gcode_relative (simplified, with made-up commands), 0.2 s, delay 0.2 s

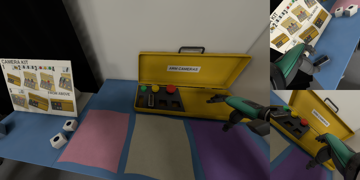R 438 -287 868, 21 5 -98, 96 15 21, 96, tips 15 -12 123, 21 106 124, 4 106 125, -13 107 122, -28 104 102. L 283 722 835, 0 -2 -100, -85 52 -1, 49, tips 15 -15 124, 24 -79 125, 6 -79 125, -10 -41 66, -21 -39 59. Base. Head 8 30. Camera 190 13 1208, 72 12 -69, 14 -99 -3

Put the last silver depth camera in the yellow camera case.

T2 G91 G1 X-0.1 Y0.4 Z-0.7 A0.0 B0.0 C0.0 S48.8
